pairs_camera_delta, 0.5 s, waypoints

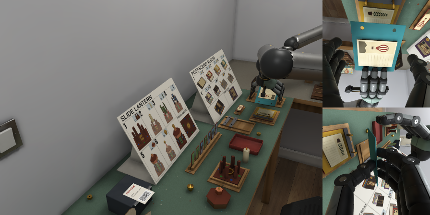R 562 -114 1468, -45 76 -47, -25 -61 -75, 0, tips 0 -9 145, 23 8 146, 0 7 147, -23 6 147. L 526 -77 1417, 34 46 82, -86 -20 47, 115, tips 0 68 145, 23 -66 147, 0 -66 146, -23 -66 147. Base. Camera 785, -5 -88 -47

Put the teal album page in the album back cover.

R: position x=+0 y=+0 z=-1 thumb thumb_x=+0 thumb_y=+4 thumb_z=-1 index index_x=+0 index_y=-3 index_z=-1 middle middle_x=+0 middle_y=-4 middle_z=-2 ring ring_x=+0 ring_y=-3 ring_z=-1 | L: position x=+9 y=+17 z=+21 rotation rx=-1.0 ry=+2.2 rz=-1.2 grip=-1 thumb thumb_x=+0 thumb_y=+0 thumb_z=+0 index index_x=+0 index_y=-1 index_z=+0 middle middle_x=+0 middle_y=+0 middle_z=+0 ring ring_x=+0 ring_y=+0 ring_z=+0 | base forward=+0 left=+0 turn_left=+0.0
